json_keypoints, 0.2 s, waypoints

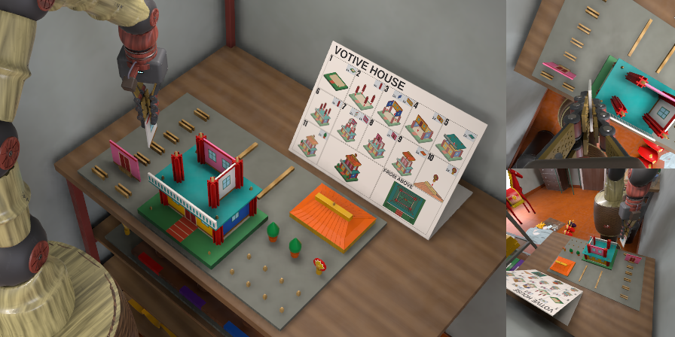R 511 160 258, 0 1 -100, 47 -88 -1, 3. Base. Camera -306 -777 1461, 52 41 -75, 62 -78 0
{"arm": {"points": [510.9, 159.1, 378.2, 505.7, 170.1, 258.2, 516.5, 149.9, 258.1]}, "base": [0.0, 0.0, 0.000]}

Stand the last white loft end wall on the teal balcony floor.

{"arm": {"points": [523.6, 125.0, 398.9, 521.7, 135.1, 278.9, 526.7, 115.7, 278.9]}, "base": [0.3, 0.1, 0.000]}
